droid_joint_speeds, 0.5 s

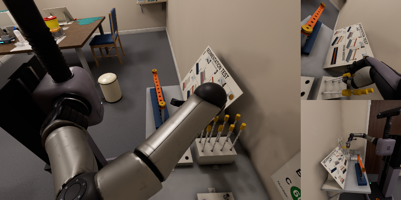R joints 123 62 66 103 -67 -57 -12, 507 -158 1029, 0 -1 -100, 67 74 -1, 7, tips 13 28 105, 20 48 105, 5 48 106, -8 34 55. Torso joints 738. Base. Camera 310 -466 1437, 4 74 -67, 99 -14 -9

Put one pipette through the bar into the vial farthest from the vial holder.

[0.01, 0.00, 0.01, 0.00, 0.01, -0.01, 0.00, 1.00, 0.002, 0.019, -0.008, -0.001, -0.008, -0.004, 0.000, -0.005, -0.005, 0.000, 0.000, -0.006, 0.000, 0.000, 0.000, 0.000]
